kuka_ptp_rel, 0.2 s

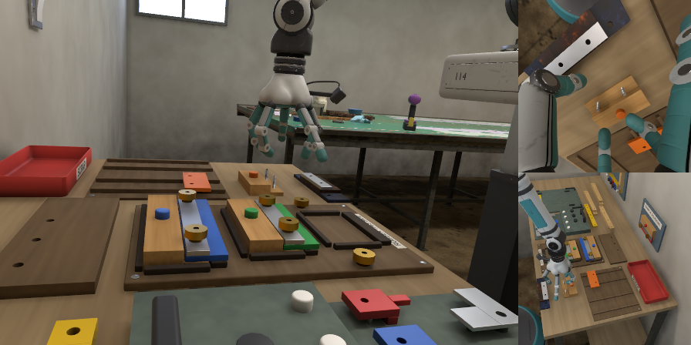R joints 24 30 124 0 26 -25, 446 -169 65, 0 0 -100, 100 2 0, 66, tips 0 -50 147, 113 -36 129, 22 30 140, -22 30 139, -110 -36 131. Torso joints 782. Base. Camera 672 543 195, -24 -94 -23, -97 23 8

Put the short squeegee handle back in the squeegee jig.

PTP_REL {A1 -0.57, A2 0.77, A3 -1.52, A4 0.01, A5 0.73, A6 0.56}
GRIP(57.6)
SET_thumb({thumb_x 0.0, thumb_y 6.9, thumb_z -6.9})
SET_middle({middle_x -0.6, middle_y -2.5, middle_z -3.2})
SET_ring({ring_x 1.6, ring_y -1.6, ring_z -2.7})
